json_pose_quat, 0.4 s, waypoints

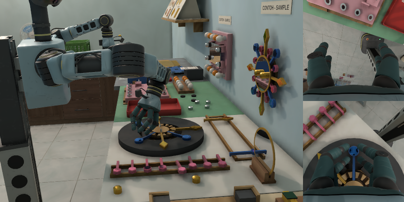R 344 -261 73, -50 -28 -82, -49 87 0, 16, tips 19 -16 131, 19 16 131, -19 17 131, -19 -17 131. L 382 395 227, 0 0 -100, 0 -100 0, 112, tips 19 66 131, 19 -66 131, -19 -66 131, -19 66 131. Base. Camera 53 -1240 488, 31 90 -29, 94 -34 -4
{"right": {"position": [0.344, -0.261, 0.073], "rotation": [0.290, 0.243, -0.923, 0.077], "gripper": 0.016, "thumb": [0.019, -0.016, 0.131], "index": [0.019, 0.016, 0.131], "middle": [-0.019, 0.017, 0.131], "ring": [-0.019, -0.017, 0.131]}, "left": {"position": [0.382, 0.395, 0.227], "rotation": [0.000, 1.000, -0.001, -0.001], "gripper": 0.112, "thumb": [0.019, 0.066, 0.131], "index": [0.019, -0.066, 0.131], "middle": [-0.019, -0.066, 0.131], "ring": [-0.019, 0.066, 0.131]}, "base": [0.000, 0.000, 0.000]}

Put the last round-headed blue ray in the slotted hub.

{"right": {"position": [0.395, -0.305, 0.084], "rotation": [0.298, 0.426, -0.841, 0.152], "thumb": [0.019, -0.017, 0.132], "index": [0.019, 0.015, 0.131]}, "left": {"rotation": [0.000, 1.000, -0.001, 0.000]}}
